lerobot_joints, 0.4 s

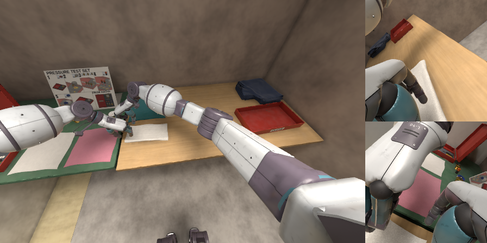R joints 75 -1 -67 59 80 -65 -41, 702 283 78, -8 2 -100, 0 100 2, 26, tips 21 26 153, 22 91 155, 9 54 93. L joints 86 65 -95 100 115 -46 -75, 606 286 73, 10 -2 -100, -1 100 -2, 26, tips 21 -26 153, 22 -90 154, 9 -54 93. Torso joints 528. Base. Camera 155 -9 698, 64 -7 -77, -12 -99 0
{"right_j1.pos": 74.7, "right_j2.pos": -0.7, "right_j3.pos": -67.1, "right_j4.pos": 59.3, "right_j5.pos": 79.7, "right_j6.pos": -64.6, "right_j7.pos": -41.1, "right_grip.pos": 22, "right_thumb_x.pos": 21.2, "right_thumb_y.pos": 25.7, "right_thumb_z.pos": 153.0, "right_index_x.pos": 22.1, "right_index_y.pos": 90.5, "right_index_z.pos": 154.9, "right_middle_x.pos": 8.9, "right_middle_y.pos": 54.0, "right_middle_z.pos": 93.1, "left_j1.pos": 85.9, "left_j2.pos": 64.8, "left_j3.pos": -94.7, "left_j4.pos": 99.6, "left_j5.pos": 115.0, "left_j6.pos": -46.5, "left_j7.pos": -74.9, "left_grip.pos": 22, "left_thumb_x.pos": 21.2, "left_thumb_y.pos": -25.5, "left_thumb_z.pos": 153.3, "left_index_x.pos": 22.1, "left_index_y.pos": -90.4, "left_index_z.pos": 154.4, "left_middle_x.pos": 9.0, "left_middle_y.pos": -54.4, "left_middle_z.pos": 93.0, "t1.pos": 527.6, "forward.pos": 0.0, "left.pos": 0.0, "turn_left.pos": 0.0}

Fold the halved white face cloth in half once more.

{"right_j1.pos": 73.1, "right_j2.pos": -1.3, "right_j3.pos": -66.9, "right_j4.pos": 56.5, "right_j5.pos": 79.7, "right_j6.pos": -63.6, "right_j7.pos": -44.7, "right_grip.pos": 22, "right_thumb_x.pos": 21.4, "right_thumb_y.pos": 25.6, "right_thumb_z.pos": 153.0, "right_index_x.pos": 22.0, "right_index_y.pos": 90.6, "right_index_z.pos": 154.9, "right_middle_x.pos": 8.8, "right_middle_y.pos": 54.4, "right_middle_z.pos": 93.2, "left_j1.pos": 83.3, "left_j2.pos": 62.9, "left_j3.pos": -94.2, "left_j4.pos": 96.8, "left_j5.pos": 115.2, "left_j6.pos": -45.3, "left_j7.pos": -77.0, "left_grip.pos": 22, "left_thumb_x.pos": 21.3, "left_thumb_y.pos": -25.3, "left_thumb_z.pos": 153.3, "left_index_x.pos": 22.1, "left_index_y.pos": -89.8, "left_index_z.pos": 154.4, "left_middle_x.pos": 8.9, "left_middle_y.pos": -54.4, "left_middle_z.pos": 93.1, "t1.pos": 527.5, "forward.pos": 0.1, "left.pos": 0.1, "turn_left.pos": 0.0}
